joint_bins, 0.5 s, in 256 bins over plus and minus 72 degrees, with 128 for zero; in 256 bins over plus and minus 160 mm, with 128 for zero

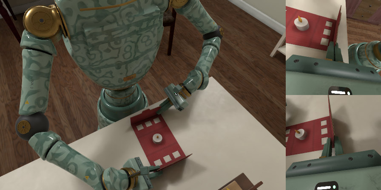R joints 58 32 -69 71 -82 60 -95, 533 -73 824, 3 82 -58, 100 -3 0, 10. L joints 18 46 -48 119 -116 59 -70, 311 60 825, -3 -82 -58, -100 3 1, 1. Torso joints 318. Base. Camera 721 -227 1594, -54 27 -80, 46 89 0

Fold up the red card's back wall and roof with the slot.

128 128 128 128 128 127 128 1 128 128 128 128 128 128 128 0 128 128 128 128
